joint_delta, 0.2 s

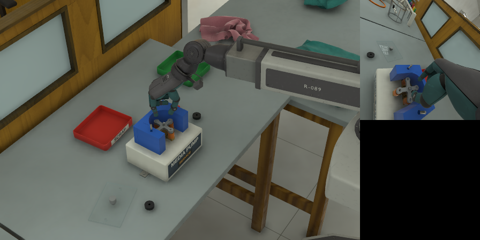R joints -8 86 72 25 -58 -44, 664 164 179, 0 -1 -100, 72 70 0, 13, tips 15 25 122, 16 70 123, 6 36 87, -9 31 78, -19 32 70. Torso joints 697. Base. Camera -139 1199 1337, 43 -60 -67, -82 -57 -2

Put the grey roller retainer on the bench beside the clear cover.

R500484501506514492501t500500500i500500500m500500500r500500499l500500501 B500500500
